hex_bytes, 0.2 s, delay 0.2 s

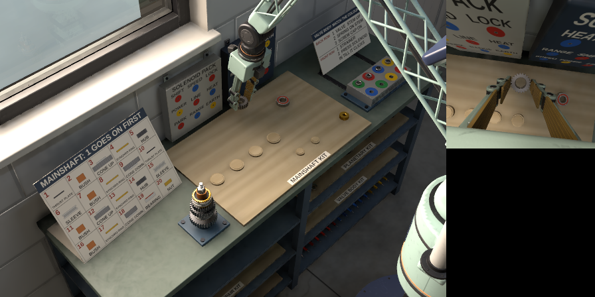R 37 1416 1543, -13 98 14, 73 0 68, 57. Camera 1531, -1 74 68, 100 2 0

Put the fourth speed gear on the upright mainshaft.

6FC622700800800801BA5
